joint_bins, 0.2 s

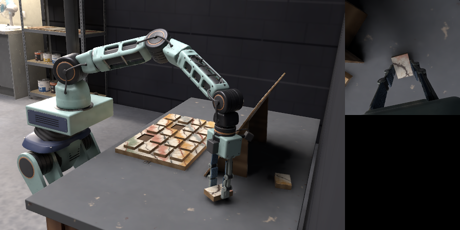R joints -17 69 -50 64 50 68 93, 665 -73 41, 0 -1 -100, 83 -56 0, 50. Torso joints 368. Base. Camera 921 -981 599, -40 85 -33, 90 44 4

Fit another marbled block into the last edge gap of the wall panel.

125 118 125 134 123 133 127 83 128 128 128 128
